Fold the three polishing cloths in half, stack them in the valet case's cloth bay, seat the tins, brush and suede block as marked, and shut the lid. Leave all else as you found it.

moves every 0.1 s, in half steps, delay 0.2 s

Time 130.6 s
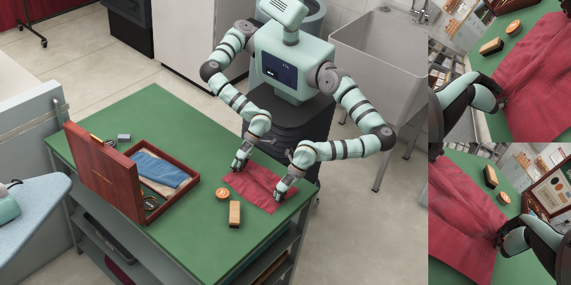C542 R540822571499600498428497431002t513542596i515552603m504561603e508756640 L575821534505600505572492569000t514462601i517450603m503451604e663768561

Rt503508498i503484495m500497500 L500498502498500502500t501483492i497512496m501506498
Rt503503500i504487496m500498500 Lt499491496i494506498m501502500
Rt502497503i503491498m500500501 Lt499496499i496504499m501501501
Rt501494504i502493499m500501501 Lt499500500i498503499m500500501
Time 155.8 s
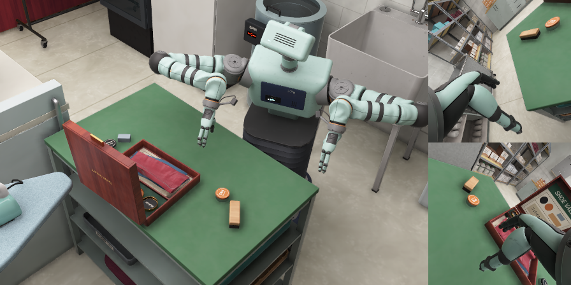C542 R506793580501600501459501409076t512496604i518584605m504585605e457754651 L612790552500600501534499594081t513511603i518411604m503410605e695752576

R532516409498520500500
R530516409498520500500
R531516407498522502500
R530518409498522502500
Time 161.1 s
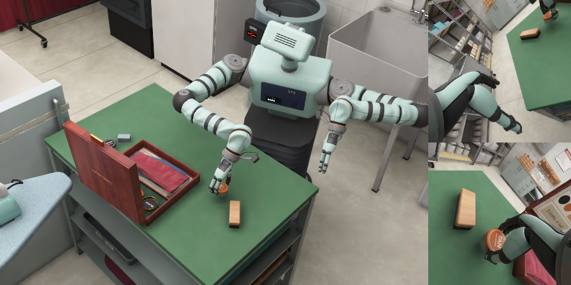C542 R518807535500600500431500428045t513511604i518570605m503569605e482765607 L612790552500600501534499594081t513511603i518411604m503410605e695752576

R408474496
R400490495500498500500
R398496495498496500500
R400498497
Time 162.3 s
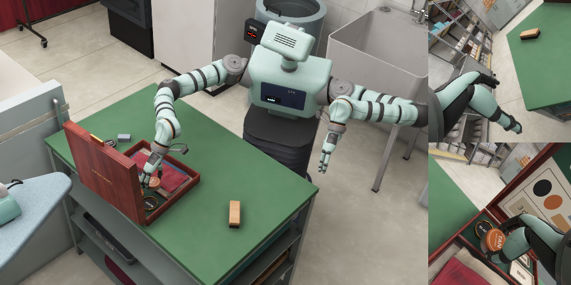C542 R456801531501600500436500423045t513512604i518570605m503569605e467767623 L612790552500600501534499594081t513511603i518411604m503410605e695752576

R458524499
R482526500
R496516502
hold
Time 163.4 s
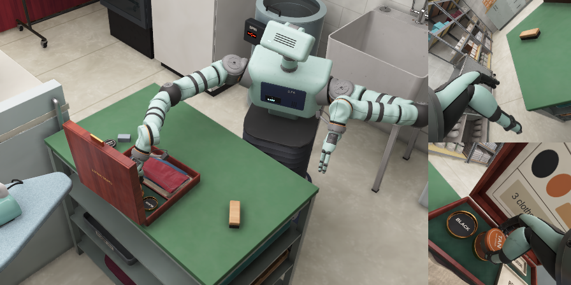C542 R442807530500600500437500422045t513511604i518570605m503569605e468771622 L612790552500600501534499594081t513511603i518411604m503410605e695752576

R504496502
hold
R504496502
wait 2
R502500504
R501506506
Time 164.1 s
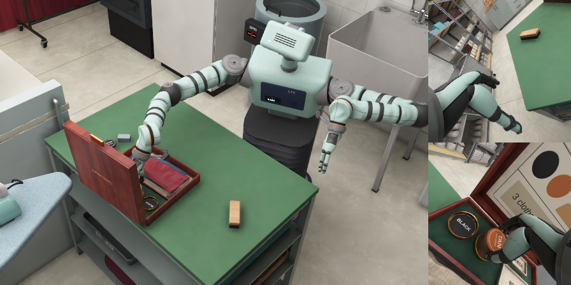C542 R442807529500600500437500422045t513511604i518570605m503569605e468771622 L612790552500600501534499594081t513511603i518411604m503410605e695752576

R501504506500500498500
hold
hold
hold
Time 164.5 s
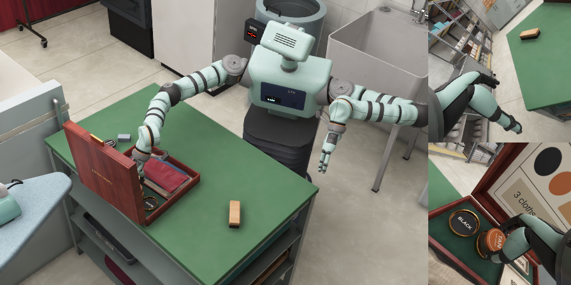C542 R442809530500600500437500422045t513512604i518570605m503569605e468771622 L612790552500600501534499594081t513511603i518411604m503410605e695752576

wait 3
R502500502
R502502502498500502500
R502504504
R500506504
R502506502
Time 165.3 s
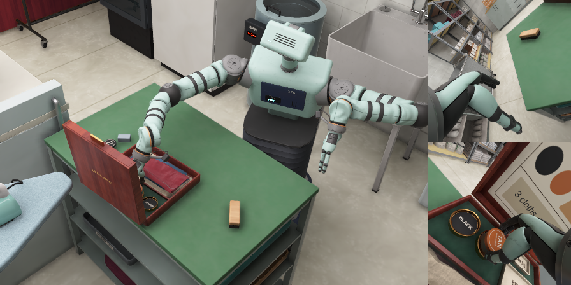C542 R442810530500600500437499422045t513512604i518570605m503569605e468772622 L612790552500600501534499594081t513511603i518411604m503410605e695752576

R502506502
R502504502
R502502502
hold
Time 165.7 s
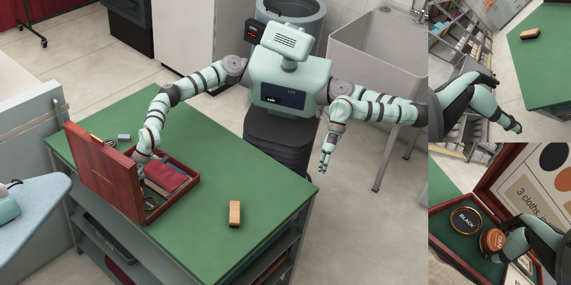C542 R442812530500600499437499422045t513511604i518570605m503569605e468773623 L612790552500600501534499594081t513511603i518411604m503410605e695752576

hold
Rt501513499i499491500m501495500
R500496502t500504500i500497500m500498500
Rt500499500i500501500m500501500
R502494504t500499500
R502486504t500499500i500502500m500502500
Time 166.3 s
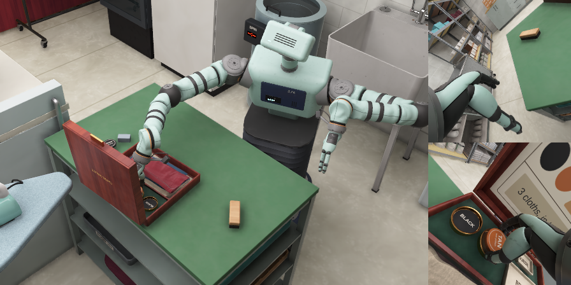C542 R442812530500600500437500422046t513511604i518570605m503569605e468773622 L612790552500600501534499594081t513511603i518411604m503410605e695752576

R502474502t500498500i500502500m500503500
R502460502t500494500i500505500m500506500
R499452508t500489500i500510500m500511500
R486452531500506500500t500489500i500510500
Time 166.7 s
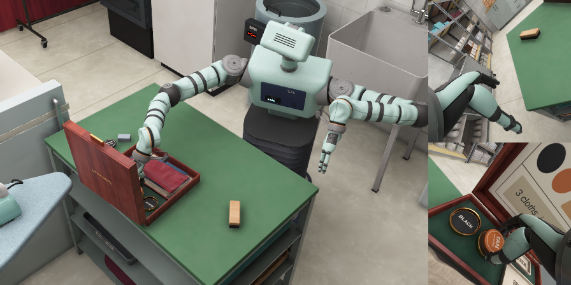C542 R442809530500600499437499422051t513509604i518572605m503571605e468772622 L612790552500600501534499594081t513511603i518411604m503410605e695752576

R473458557500514500500i500506500
R463476578500520500500
R456494592500522500500
R453500595500524498500
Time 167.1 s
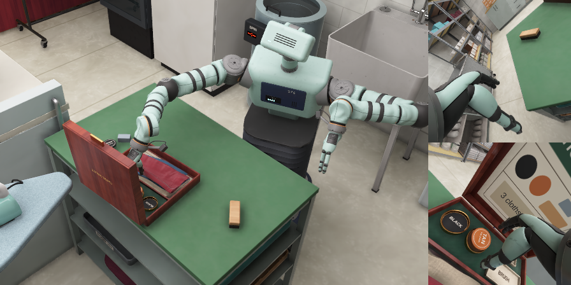C542 R438799538499600499432499427073t513497605i518583605m503582605e462767632 L612790552500600501534499594081t513511603i518411604m503410605e695752576

R455500596500524498500e476480574
R455502596502524498500
R453500595502524500500
R453500595502524500500
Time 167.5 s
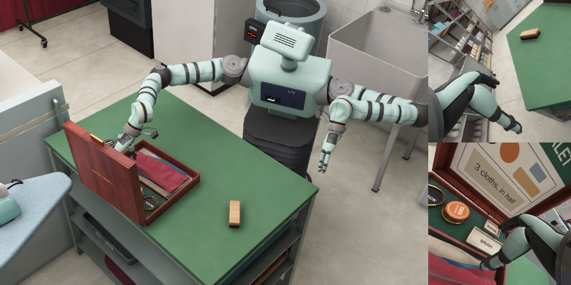C542 R429800556500600499421499439074t512496604i518583605m503582605e457764646 L612790552500600501534499594081t513511603i518411604m503410605e695752576

R455500596500524498500
R455500594500524498500
R456502592502524500500
R460510586502524500500
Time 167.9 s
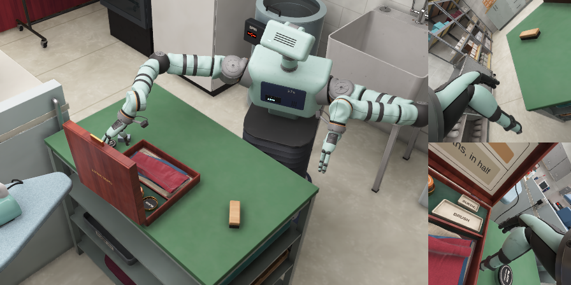C542 R419801577500600499411500455074t512496604i518583605m503582605e455759663 L612790552500600501534499594081t513511603i518411604m503410605e695752576

R466518573502520500500
R479524546500512500500
R491526523500504500500
R497516510
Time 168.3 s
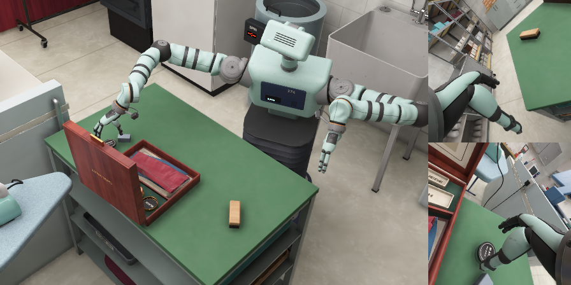C542 R409804596500600500404500471074t512496604i518583605m503582605e456753674 L612790552500600501534499594081t513511603i518411604m503410605e695752576

hold
hold
hold
hold
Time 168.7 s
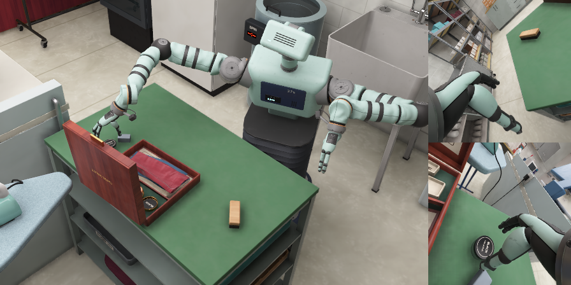C542 R408808599500600500404500472074t512496604i518583605m503582605e457753676 L612790552500600501534499594081t513511603i518411604m503410605e695752576

hold
hold
R502498500
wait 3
R502510500t500505500i500496500m500496500
R502524500
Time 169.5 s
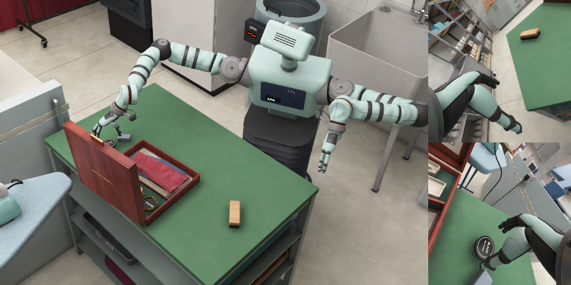C542 R408808599500600500404500472074t512496604i518583605m503582605e456753675 L612790552500600501534499594081t513511603i518411604m503410605e695752576

R500532500i500496500
R500534500t500504500m500498500
R502532500t500501500
R502524502t500499500
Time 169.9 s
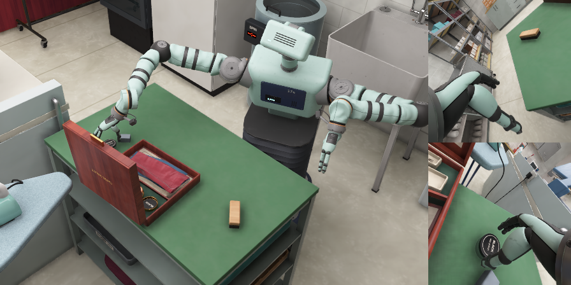C542 R407815598500600500404500472064t513502605i518578606m503578605e456756674 L612790552500600501534499594081t513511603i518411604m503410605e695752576

R502510502
Rt500499500
hold
hold
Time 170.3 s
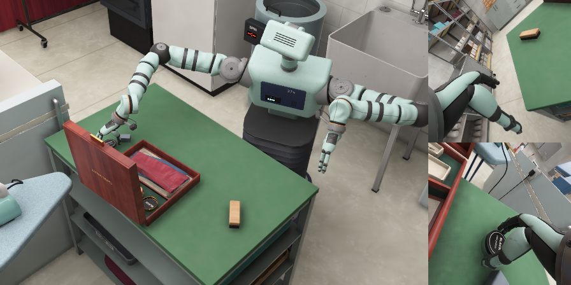C542 R407819598500600500404500472064t513501605i518578606m503578605e455757674 L612790552500600501534499594081t513511603i518411604m503410605e695752576

Rt500504500i500496500m500495500
hold
Rt500504500i500496500m500495500
Rt500504500i500496500m500495500
Rt500504500i500496500m500495500
Rt500504500i500496500m500495500
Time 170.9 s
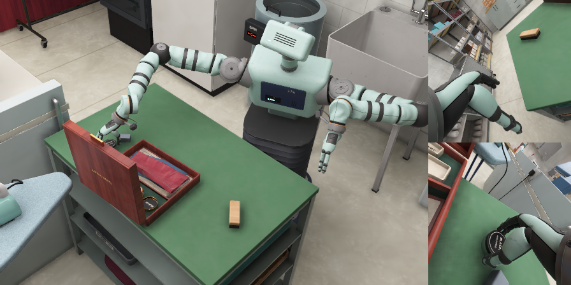C542 R408819598500600500404500472057t513504605i518574606m503573605e455757674 L612790552500600501534499594081t513511603i518411604m503410605e695752576

Rt500504500i500496500m500495500
Rt500499500i500495500m501500500
Ri500495500m500501500
Rt500501500i500500499m500499500
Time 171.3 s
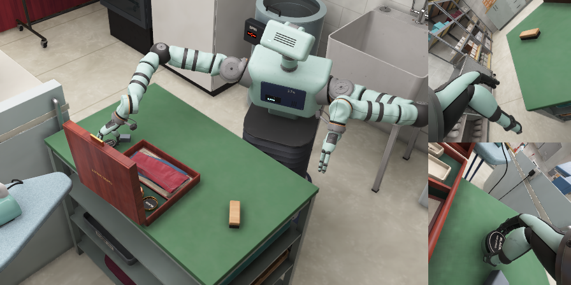C542 R408819598500600500404500472049t513507605i518569606m503568605e455757674 L612790552500600501534499594081t513511603i518411604m503410605e695752576

Rt500509500i500497500m500497500
Rt501515499i500494499m500495499
Rt501518498i499490499m500494499
hold
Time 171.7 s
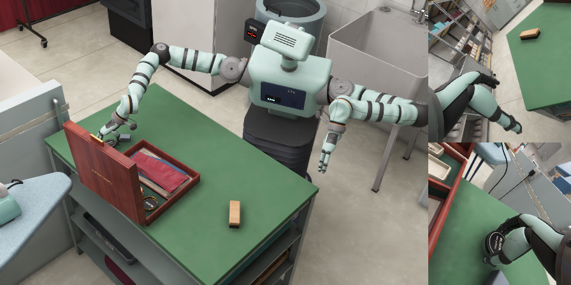C542 R408819598500600500404500472047t513508605i518567605m503568606e455757674 L612790552500600501534499594081t513511603i518411604m503410605e695752576

Rt501517497i499489498m500492498
Rt501517498
hold
hold
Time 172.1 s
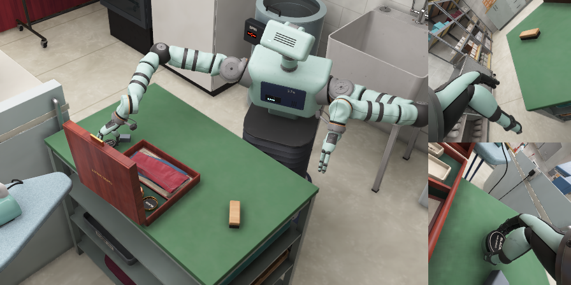C542 R408819598500600500404500472045t513510605i518567605m503568605e455757674 L612790552500600501534499594081t513511603i518411604m503410605e695752576

R502476502
R504452500
R507434493
R514424481500498500500
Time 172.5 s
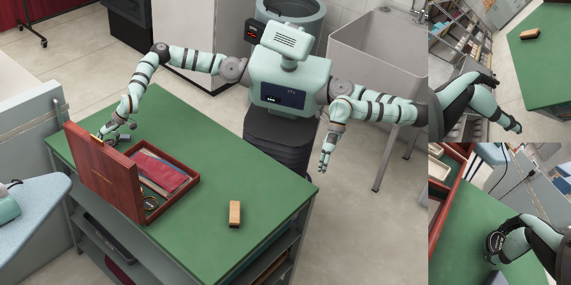C542 R408816598500600500404500472045t513509605i518566605m503567605e456755674 L611790552500600501534499594081t513511603i518411604m503410605e695752576

R529434457500490500500
R544454432500484500500t500517498i500490499
R551474419500480500500
R554490413500480500500e495526433
